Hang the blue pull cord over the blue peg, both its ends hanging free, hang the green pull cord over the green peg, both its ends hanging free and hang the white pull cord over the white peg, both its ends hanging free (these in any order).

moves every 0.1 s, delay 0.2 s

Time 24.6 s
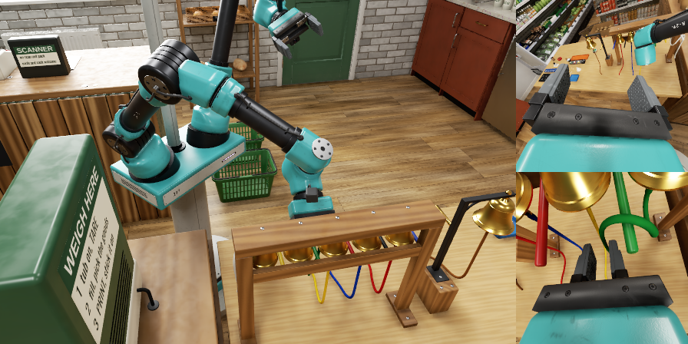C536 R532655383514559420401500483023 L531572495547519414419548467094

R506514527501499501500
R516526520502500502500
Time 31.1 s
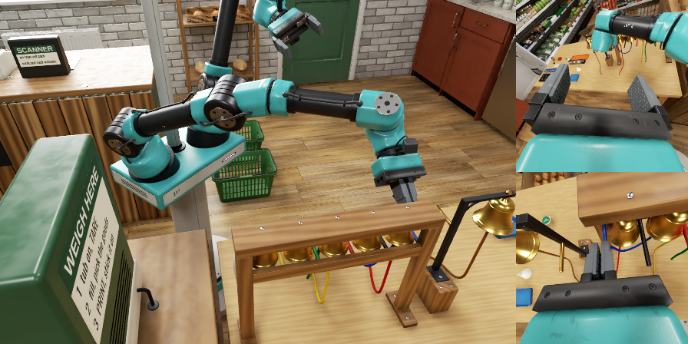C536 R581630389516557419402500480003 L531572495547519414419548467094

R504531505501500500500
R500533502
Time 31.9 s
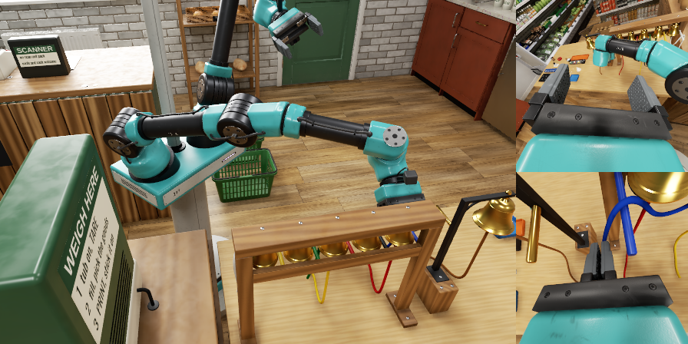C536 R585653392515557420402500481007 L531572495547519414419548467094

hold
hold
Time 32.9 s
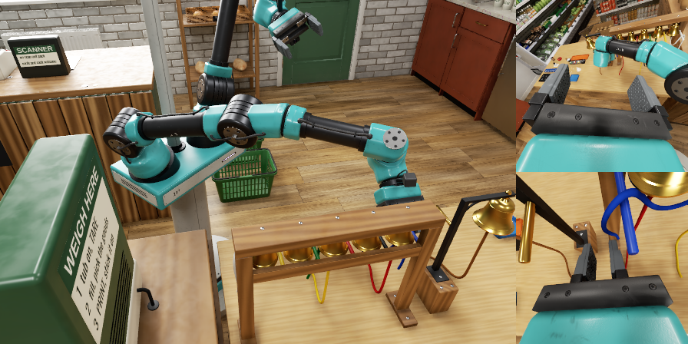C536 R585654392515558420402500482023 L531572495547519414419548467094

hold
hold
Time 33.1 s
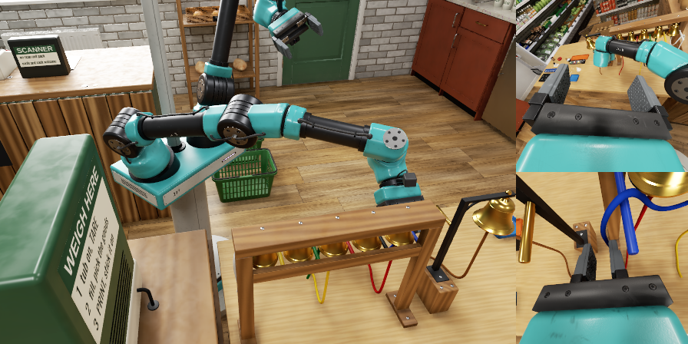C536 R585654392515558420402500482023 L531572495547519414419548467094

hold
hold
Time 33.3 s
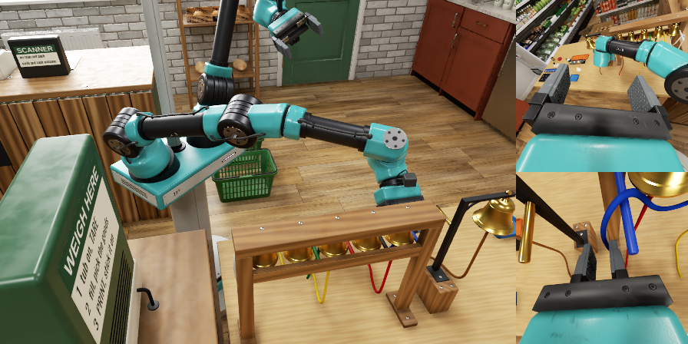C536 R585654392515558420402500482023 L531572495547519414419548467094

hold
hold
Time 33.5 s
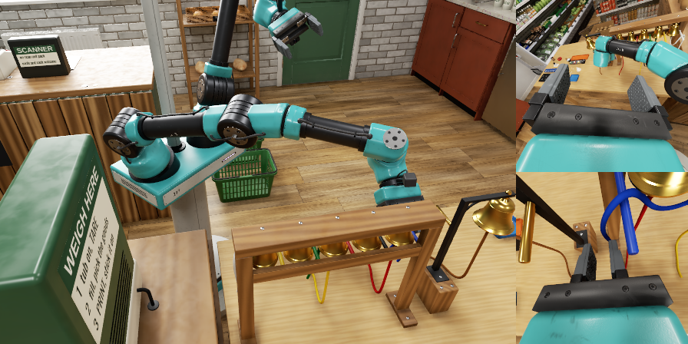C536 R585654392515558420402500482023 L531572495547519414419548467094

hold
hold
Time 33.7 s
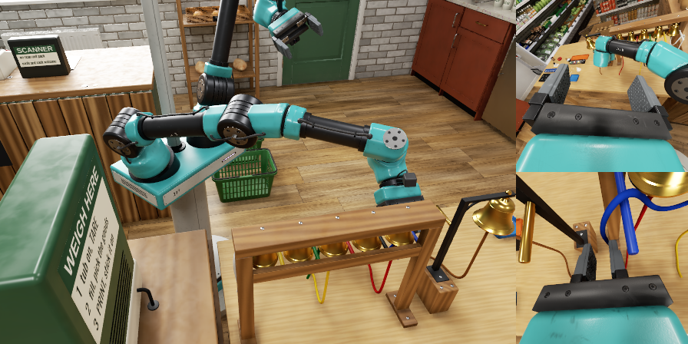C536 R585654392515558420402500482023 L531572495547519414419548467094

hold
hold
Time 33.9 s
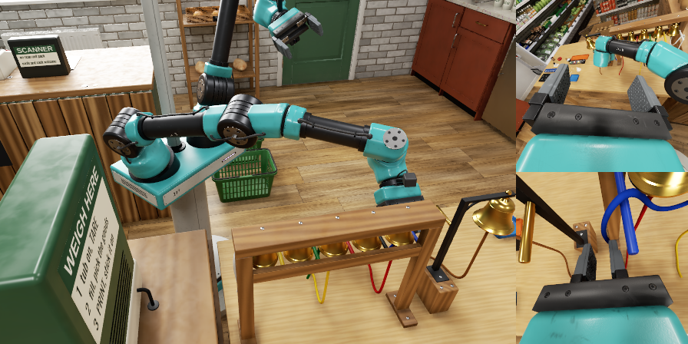C536 R585654392515558420402500482023 L531572495547519414419548467094

hold
hold
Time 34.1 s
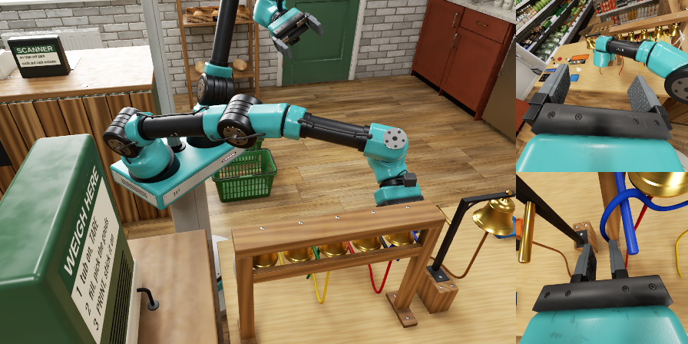C536 R585654392515558420402500482023 L531572495547519414419548467094

hold
hold
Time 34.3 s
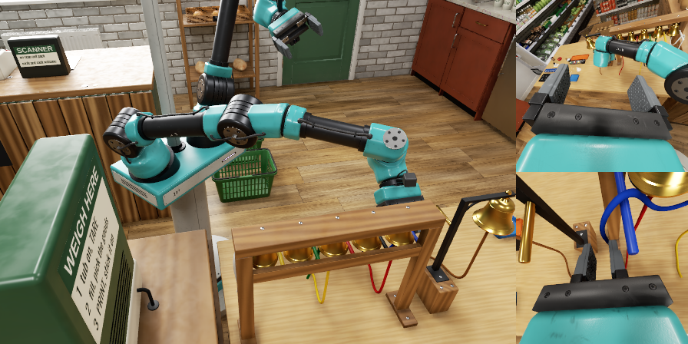C536 R585654392515558420402500482023 L531572495547519414419548467094

hold
hold
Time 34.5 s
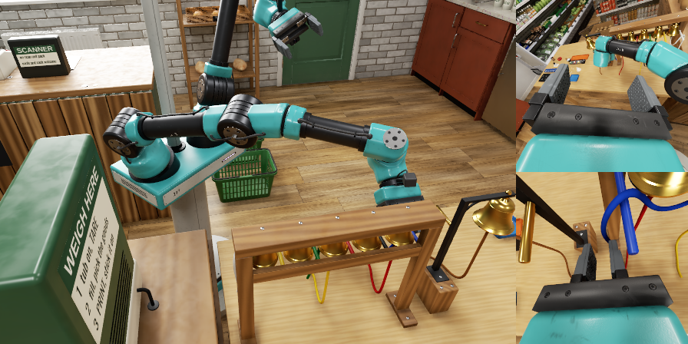C536 R585654392515558420402500482023 L531572495547519414419548467094

hold
hold
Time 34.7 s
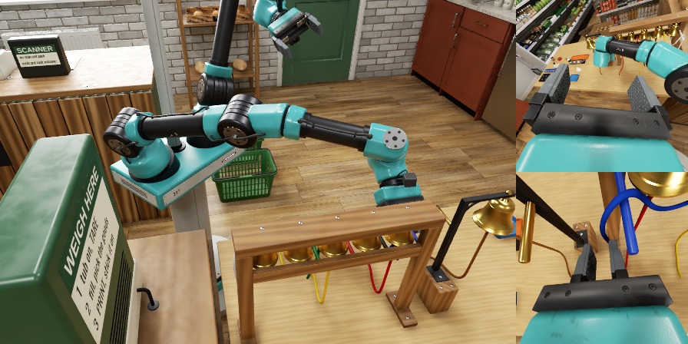C536 R585654392515558420402500482023 L531572495547519414419548467094

hold
hold
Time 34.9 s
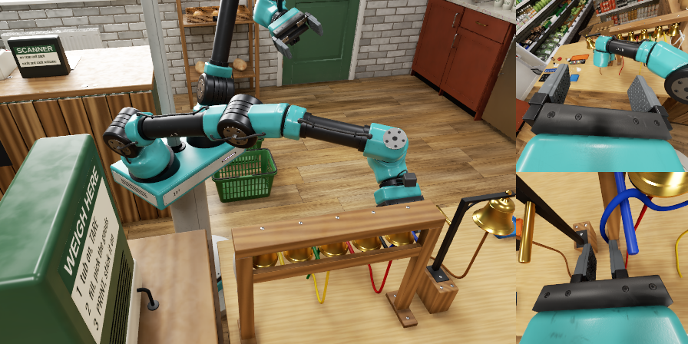C536 R585654392515558420402500482023 L531572495547519414419548467094

R498500508501500500503
R496500517501500500506
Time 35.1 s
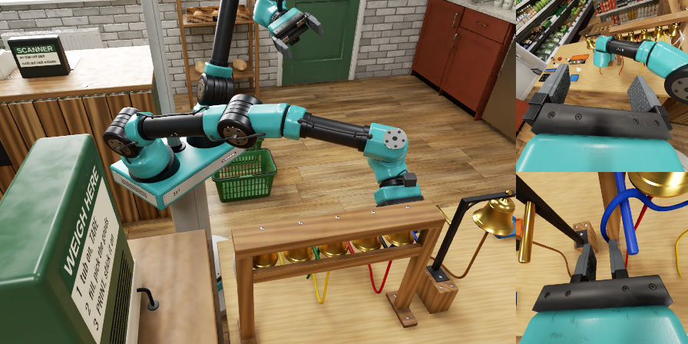C536 R585654392515558420402500482023 L531572495547519414419548467094

R495499526501499501500
R494500531501499501505
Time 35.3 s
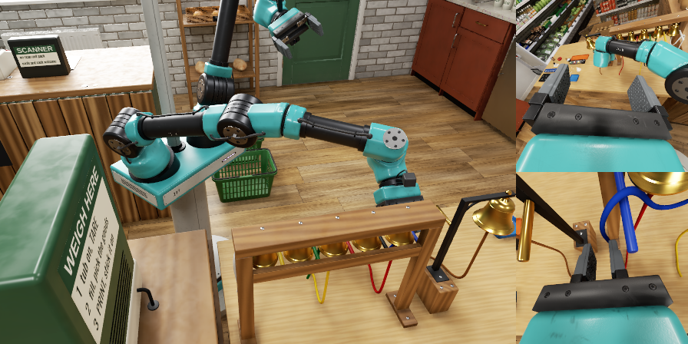C536 R585654393515558420402500482024 L531572495547520414419548467094

R494497534501500501500
R494496536502500501504
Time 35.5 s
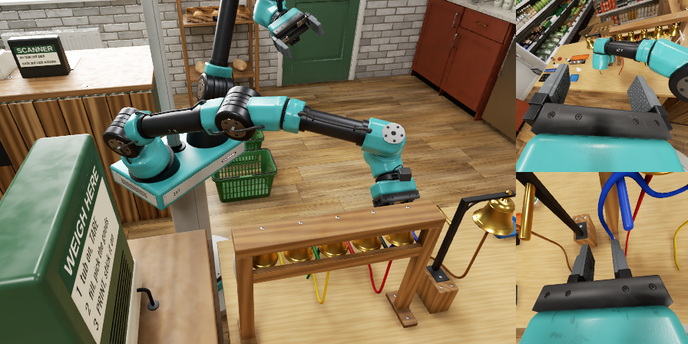C536 R584654399515559421402500481029 L531572495547520414419548467094

R493496534
R494496531
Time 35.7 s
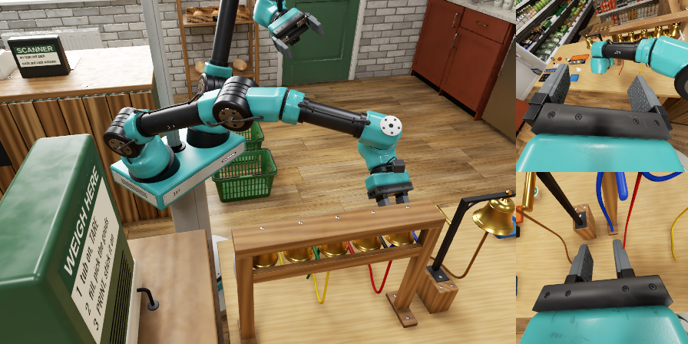C536 R583653407515559421402499481034 L531572495547520414419548467094

R496497523
R497497516
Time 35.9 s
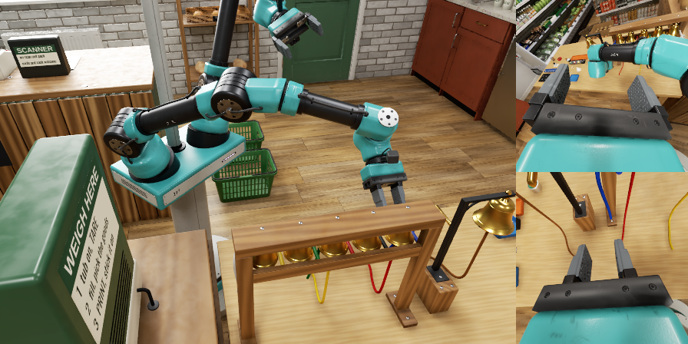C536 R581652415515560422402499480038 L531572495547519414419548467094

R498499508501499500500
hold
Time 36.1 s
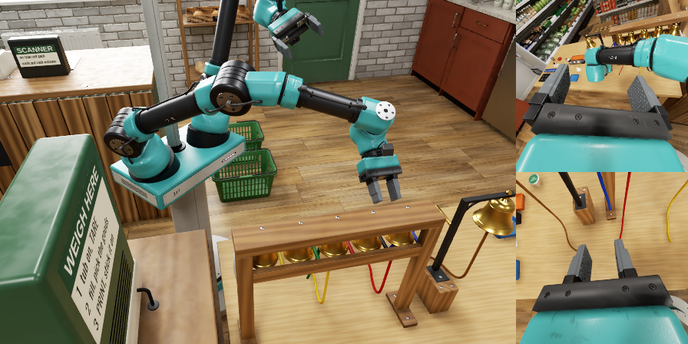C536 R580651420515560422402499480038 L531572495547519414419548467094

R500500500500500500500
hold
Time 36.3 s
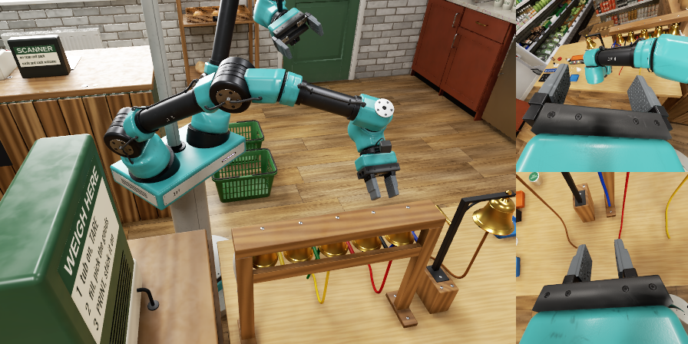C536 R580651422516561422402499480038 L531572495547519414419548467094

R500500500
hold
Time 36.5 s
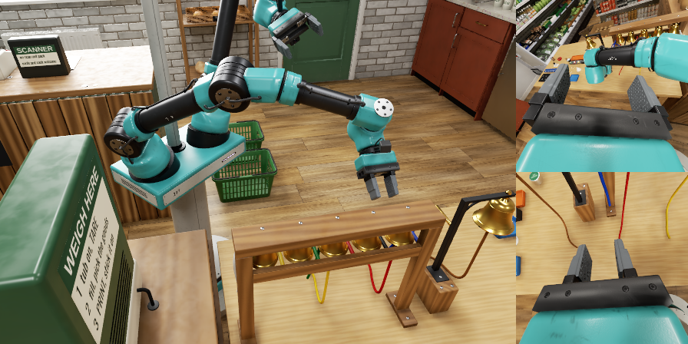C536 R580651422516561422402499480038 L531572495547520414419548467094

hold
hold
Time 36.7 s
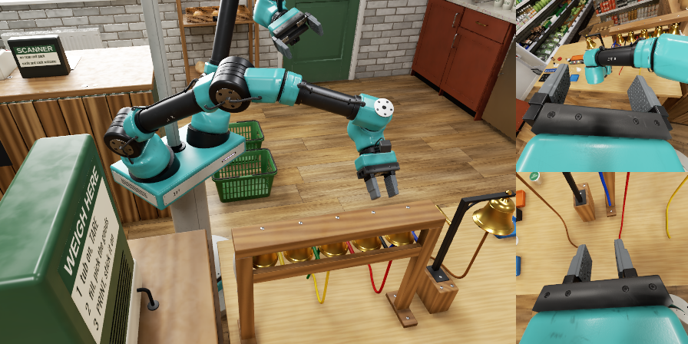C536 R580651422516561422402499480038 L531572495547519414419548467094

hold
hold
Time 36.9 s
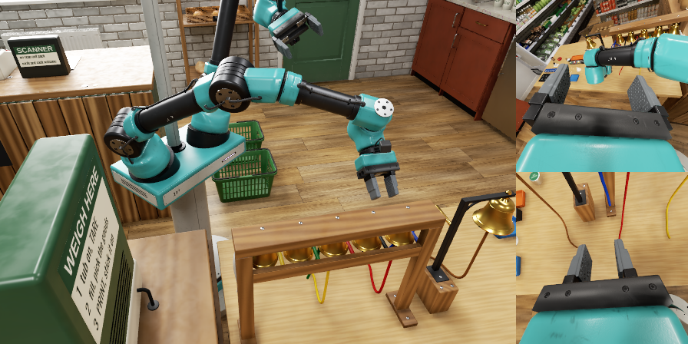C536 R580651422516561422402499480038 L531572495547519414419548467094

hold
hold
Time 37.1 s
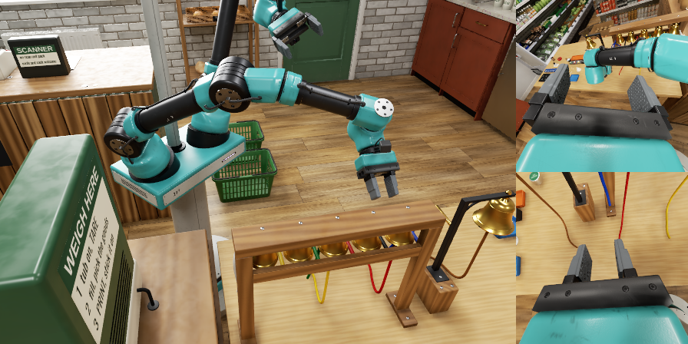C536 R580651422516561422402499480038 L531572495547519414419548467094

hold
hold
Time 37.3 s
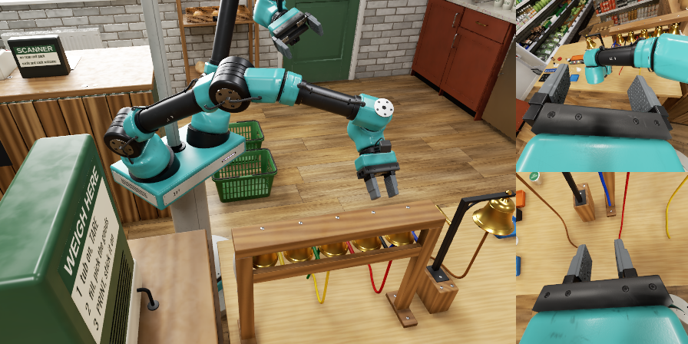C536 R580651422516561422402499480038 L531572495547519414419548467094

done
